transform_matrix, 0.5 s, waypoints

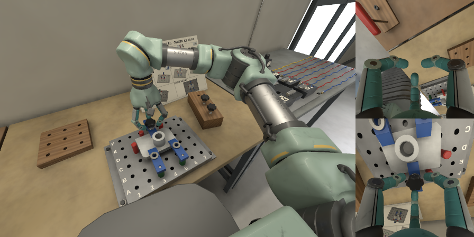R 481 -71 109, -1 -1 -100, 53 85 -1, 45, tips 0 -30 146, 27 15 147, -27 15 147. L 342 427 214, 0 0 -100, 98 19 0, 30, tips 0 23 133, 20 -12 132, -20 -12 132. Base. Head -21 43. Camera 102 -28 469, 68 -27 -68, -36 -93 0
right matrix: -0.848 0.529 -0.005 0.481 0.529 0.848 -0.009 -0.071 0.000 -0.010 -1.000 0.109; gripper: 0.045; thumb: 0.000 -0.030 0.146; index: 0.027 0.015 0.147; middle: -0.027 0.015 0.147
left matrix: -0.189 0.982 0.004 0.342 0.982 0.189 0.001 0.427 0.000 0.004 -1.000 0.214; gripper: 0.030; thumb: 0.000 0.023 0.133; index: 0.020 -0.012 0.132; middle: -0.020 -0.012 0.132
base: 0.000 0.000 0.000
head: -0.373 0.750

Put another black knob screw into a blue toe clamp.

right matrix: -0.848 0.529 -0.005 0.481 0.529 0.848 -0.009 -0.072 0.000 -0.010 -1.000 0.122; gripper: 0.046; index: 0.027 0.015 0.146; middle: -0.026 0.016 0.147
left matrix: -0.189 0.982 0.004 0.342 0.982 0.189 0.002 0.427 0.002 0.004 -1.000 0.214; index: 0.019 -0.011 0.132
head: -0.381 0.750
